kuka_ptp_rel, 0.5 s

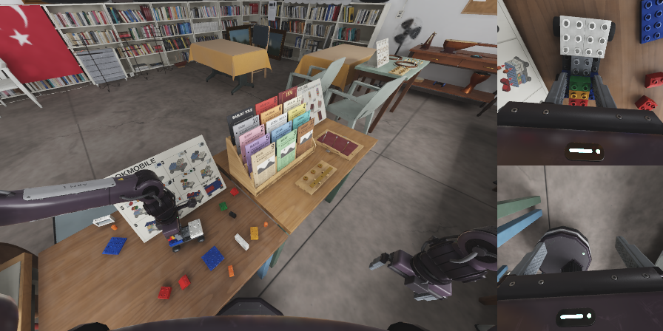R joints 62 109 -95 123 -58 -9 -39, 236 -451 104, -1 0 -100, -63 -77 0, 110. L joints 86 58 -116 107 -63 -11 -110, 403 274 68, 0 1 -100, -92 -38 0, 40. Torso joints 764. Base. Head 0 46. Camera 135 -1 716, 70 0 -72, 0 -100 0

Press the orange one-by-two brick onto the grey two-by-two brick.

L: PTP_REL {A1 2.71, A2 1.20, A3 1.74, A4 3.99, A5 -4.10, A6 0.89, A7 2.77}
